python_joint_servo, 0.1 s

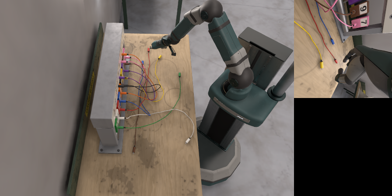R joints 96 41 112 -15 -58, -24 -570 123, -54 -23 -81, 59 -79 -17, 15, tips 17 26 106, 17 68 108, 6 44 74. Torso joints 703. Base. Camera 906 157 1340, -40 -36 -84, -67 74 0
arm.servo_j([1.682, 0.713, 1.958, -0.256, -1.011])
arm.gripper.move(0.015)
arm.move_thumb(0.017, 0.026, 0.106)
arm.move_index(0.017, 0.068, 0.108)
arm.move_middle(0.006, 0.044, 0.074)
torso.move(0.703)
base.move(0.000, 0.000, 0.000)

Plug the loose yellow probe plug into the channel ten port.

arm.servo_j([1.705, 0.829, 1.924, -0.395, -0.899])
arm.move_thumb(0.018, 0.027, 0.107)
arm.move_index(0.018, 0.067, 0.108)
